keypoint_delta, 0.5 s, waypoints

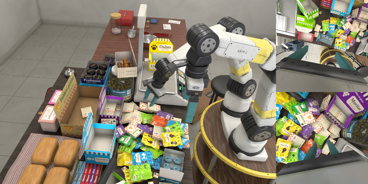R 89 870 1003, -23 96 19, -61 -29 73, 42. L 195 573 633, 0 100 0, 9 0 100, 110. Camera 1046, 2 63 78, 100 -3 0

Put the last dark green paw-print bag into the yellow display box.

R458572315462492531446468498 L500500499
